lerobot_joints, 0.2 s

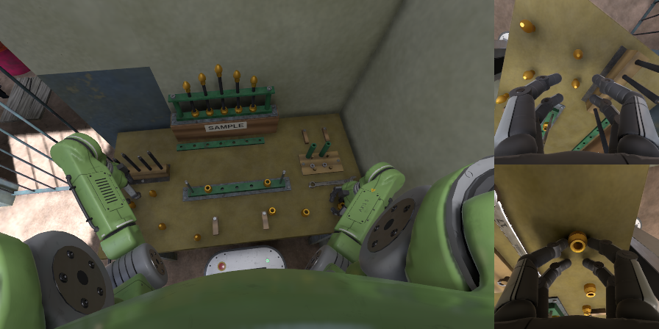R joints 46 -34 48 76 148 116 -76, 281 -365 18, 1 14 -99, -99 14 1, 27, tips 18 -19 147, 18 24 147, -18 17 147, -18 -17 147. L joints 27 -30 62 73 130 134 -48, 384 353 129, 0 0 -100, 88 47 0, 46, tips 18 31 147, 18 -31 147, -18 -30 147, -18 30 147. Torso joints 795. Base. Camera 91 -5 840, 43 -5 -90, -11 -99 0
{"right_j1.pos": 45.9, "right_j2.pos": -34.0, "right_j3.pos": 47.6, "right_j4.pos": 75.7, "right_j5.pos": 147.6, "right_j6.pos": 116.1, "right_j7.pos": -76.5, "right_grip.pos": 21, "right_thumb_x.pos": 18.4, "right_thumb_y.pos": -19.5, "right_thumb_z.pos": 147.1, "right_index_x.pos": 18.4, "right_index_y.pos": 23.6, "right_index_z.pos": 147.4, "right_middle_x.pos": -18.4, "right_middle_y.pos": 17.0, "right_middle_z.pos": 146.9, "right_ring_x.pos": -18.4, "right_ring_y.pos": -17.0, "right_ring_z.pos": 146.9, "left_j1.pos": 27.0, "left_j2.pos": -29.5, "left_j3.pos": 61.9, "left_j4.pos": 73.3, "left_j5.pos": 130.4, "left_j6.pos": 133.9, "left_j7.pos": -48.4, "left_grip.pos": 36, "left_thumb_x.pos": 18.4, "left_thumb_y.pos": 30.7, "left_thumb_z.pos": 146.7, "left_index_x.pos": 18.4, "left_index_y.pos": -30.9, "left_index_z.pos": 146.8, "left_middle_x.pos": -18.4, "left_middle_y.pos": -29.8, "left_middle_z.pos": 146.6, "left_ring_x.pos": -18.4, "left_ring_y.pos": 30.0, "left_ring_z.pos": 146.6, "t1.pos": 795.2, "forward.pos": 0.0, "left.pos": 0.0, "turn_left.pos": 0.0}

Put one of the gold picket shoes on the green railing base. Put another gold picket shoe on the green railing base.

{"right_j1.pos": 46.2, "right_j2.pos": -33.9, "right_j3.pos": 47.4, "right_j4.pos": 75.5, "right_j5.pos": 148.1, "right_j6.pos": 115.9, "right_j7.pos": -76.8, "right_grip.pos": 8, "right_thumb_x.pos": 18.4, "right_thumb_y.pos": -10.5, "right_thumb_z.pos": 144.1, "right_index_x.pos": 18.4, "right_index_y.pos": 11.6, "right_index_z.pos": 143.4, "right_middle_x.pos": -18.4, "right_middle_y.pos": 8.0, "right_middle_z.pos": 142.9, "right_ring_x.pos": -18.4, "right_ring_y.pos": -8.0, "right_ring_z.pos": 142.9, "left_j1.pos": 26.9, "left_j2.pos": -29.5, "left_j3.pos": 62.0, "left_j4.pos": 73.2, "left_j5.pos": 130.3, "left_j6.pos": 134.0, "left_j7.pos": -48.4, "left_grip.pos": 36, "left_thumb_x.pos": 18.4, "left_thumb_y.pos": 31.3, "left_thumb_z.pos": 146.7, "left_index_x.pos": 18.4, "left_index_y.pos": -31.1, "left_index_z.pos": 146.8, "left_middle_x.pos": -18.4, "left_middle_y.pos": -29.7, "left_middle_z.pos": 146.7, "left_ring_x.pos": -18.4, "left_ring_y.pos": 30.3, "left_ring_z.pos": 146.7, "t1.pos": 794.9, "forward.pos": 0.1, "left.pos": 0.0, "turn_left.pos": 0.0}
